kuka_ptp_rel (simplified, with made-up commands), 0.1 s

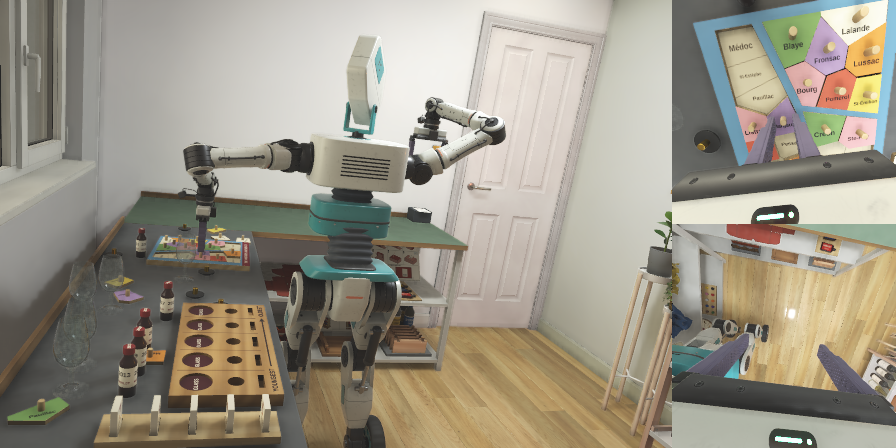R joints 17 124 12 115 -47 101 -152, 282 -373 423, 0 0 -100, 0 -100 0, 128. L joints 100 111 -124 118 -106 70 -84, 234 504 44, 0 0 -100, 100 -7 0, 31. Torso joints 375. Base. Camera -1669 540 614, 94 -27 -22, -25 -96 13

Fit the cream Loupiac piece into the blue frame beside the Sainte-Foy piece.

R: PTP_REL {A1 -0.10, A2 0.05, A3 0.05, A4 -0.03, A5 0.02, A6 -0.04, A7 -0.01}
L: PTP_REL {A1 0.22, A2 -1.08, A3 1.31, A4 0.01, A5 0.96, A6 1.26, A7 0.53}
